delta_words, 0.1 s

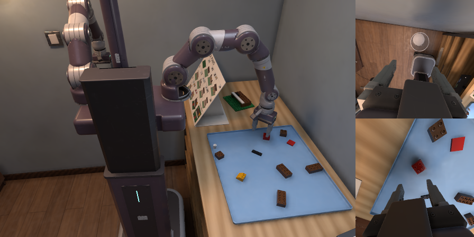R 377 818 928, 0 100 1, 76 0 -65, 62. L -452 689 1332, 0 100 0, 100 0 3, 94. Base. Camera 886, -2 62 79, 100 4 0

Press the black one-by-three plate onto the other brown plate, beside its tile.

R left 13 down 6 near 45 tipnear 1 ccw 3 L right 0 B500500500
